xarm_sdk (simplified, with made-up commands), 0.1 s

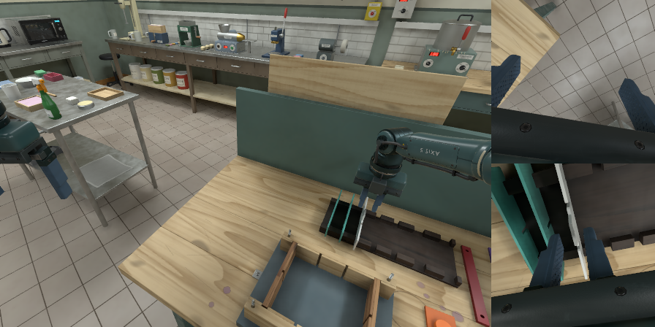R 596 -349 100, -1 0 -100, -50 -86 0, 24. L 421 371 316, 1 0 -100, 0 100 0, 110. Base. Head 0 36. Camera 117 0 594, 81 0 -59, 0 -100 0
right.set_servo_cartesian([595.9, -348.9, 100.3, 179.8, 0.3, -30.1])
right.set_gripper_position(189)
left.set_servo_cartesian([421.4, 370.8, 315.7, -179.9, 0.4, -179.9])
left.set_gripper_position(850)
base.move(0.0, 0.0, 0.0)
head.move(-0.1, 36.0)

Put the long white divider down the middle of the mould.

right.set_servo_cartesian([595.8, -348.3, 98.9, 179.8, 0.2, -30.1])
base.move(0.0, -0.1, 0.0)
